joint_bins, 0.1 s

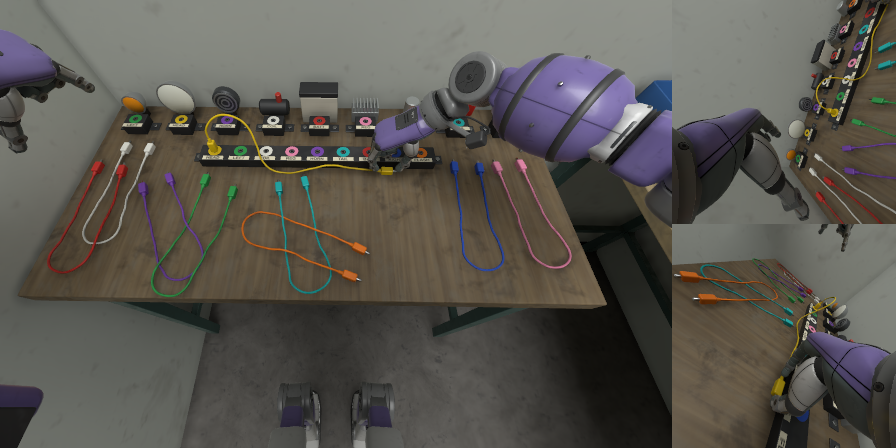R joints 91 40 -79 79 102 -56 -63, 538 -109 23, 7 0 -100, 2 100 0, 20, tips 15 23 124, 15 71 126, 7 44 74, -10 40 66. L joints 22 71 18 130 53 -73 -2, 464 383 222, 26 40 -88, -90 44 -7, 72, tips 15 12 123, 15 -105 124, 6 -44 75, -10 -40 67. Torso joints 421. Base. Head 0 62. Camera 154 0 483, 47 0 -88, 0 -100 0

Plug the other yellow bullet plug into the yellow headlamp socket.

128 128 128 128 128 128 128 49 128 130 128 128 126 128 128 128 128 128 128 128 128 128 128 128 128 128 128 190 128 128 128 128 128 128 128 128 128 128 128 128 128 128 128 128 128 128
